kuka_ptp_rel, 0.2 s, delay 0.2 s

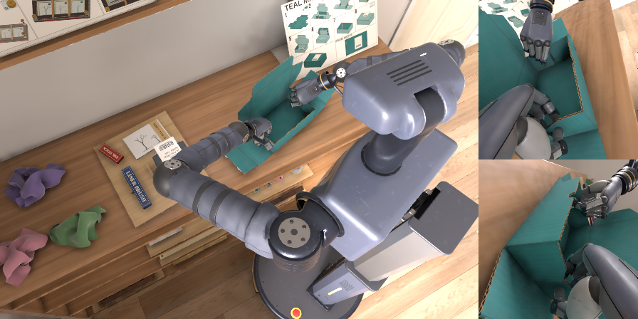R joints 18 74 -54 107 109 -18 -101, 453 -298 26, 56 0 -83, 9 99 6, 0, tips 14 36 106, 19 50 108, 6 46 60, -10 43 56, -22 42 51. L joints 80 16 -118 94 80 -19 6, 415 -90 31, -11 -10 -99, -21 97 -7, 0, tips 16 -35 106, 20 -50 108, 6 -45 63, -10 -42 56, -22 -42 51. Torso joints 776. Base. Camera 20 421 1171, 32 -31 -90, -71 -70 -1

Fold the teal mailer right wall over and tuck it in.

R: PTP_REL {A1 0.18, A2 -0.09, A3 -0.25, A4 0.06, A5 -0.44, A6 0.12, A7 0.42}
R: GRIP(9.0)
R: SET_thumb({thumb_x 0.7, thumb_y -7.3, thumb_z 0.6})
R: SET_index({index_x -0.8, index_y 10.6, index_z -1.0})
R: SET_middle({middle_x -0.2, middle_y -1.4, middle_z 2.6})
R: SET_ring({ring_x 0.1, ring_y -2.3, ring_z 2.0})
R: SET_little({little_x -0.4, little_y -1.0, little_z 1.1})
L: PTP_REL {A1 0.02, A2 0.06, A3 0.00, A4 0.07, A5 -0.05, A6 0.01, A7 0.04}
L: SET_thumb({thumb_x 1.7, thumb_y 0.2, thumb_z 1.2})
L: SET_index({index_x 0.1, index_y 0.6, index_z -1.0})
L: SET_ring({ring_x 0.1, ring_y -1.2, ring_z -0.1})
